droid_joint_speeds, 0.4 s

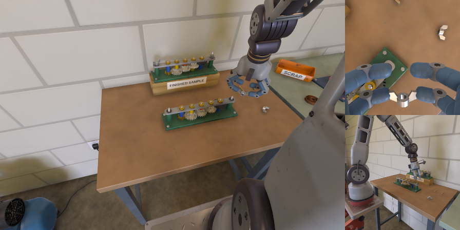R joints 25 8 130 -11 28 121, 681 -207 126, 18 -19 -97, -72 -69 0, 21, tips 18 -20 128, 18 17 127, -18 24 130, -18 -24 130. Torso joints 377. Base. Head -15 48. Camera 301 169 497, 65 -18 -74, -26 -97 0

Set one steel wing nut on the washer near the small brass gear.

[-0.02, -0.14, 0.23, 0.93, -0.38, -1.94, 0.83, 0.000, 0.000, 0.000, 0.000, 0.000, 0.000, 0.000, 0.000, 0.000, 0.000, 0.000, 0.000, 0.000, 0.000, 0.000, 0.000, 0.00, 0.00]
